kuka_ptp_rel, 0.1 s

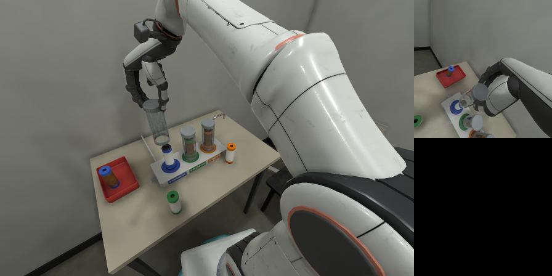R joints -10 -11 86 -4 89 -63, 490 176 364, 0 1 -100, 69 73 0, 52, tips 22 29 176, 34 102 178, 9 102 178, -14 60 80, -31 60 73. Torso joints 315. Camera 21 133 609, 72 -21 -67, -28 -96 0

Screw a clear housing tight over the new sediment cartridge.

PTP_REL {A1 0.63, A2 0.16, A3 0.70, A4 0.79, A5 -0.27, A6 -1.10}
GRIP(37.5)
